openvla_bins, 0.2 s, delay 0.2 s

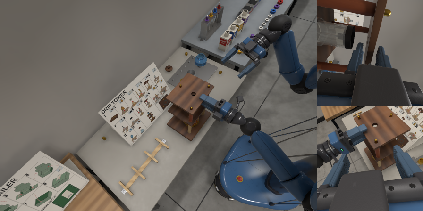R 318 -164 739, -67 66 34, -48 -73 49, 94. L 202 -27 788, -76 -51 40, -12 -49 -86, 30. Base. Camera 988, -12 -49 -86

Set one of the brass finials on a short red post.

128 128 128 128 128 128 254 138 133 120 129 127 128 111 128 128 128
